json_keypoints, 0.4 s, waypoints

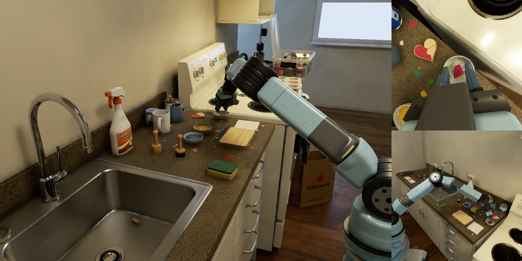R 1036 96 966, 47 6 -88, 10 -99 -1, 38. Camera -332 780 1507, 85 -34 -40, -37 -93 -1
{"arm": {"points": [979.3, 89.3, 1072.0, 1032.9, 125.1, 966.7, 1038.8, 67.0, 966.1]}}

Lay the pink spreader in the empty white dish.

{"arm": {"points": [941.1, 85.3, 1134.1, 992.3, 140.9, 1028.5, 1002.4, 42.2, 1028.0]}}
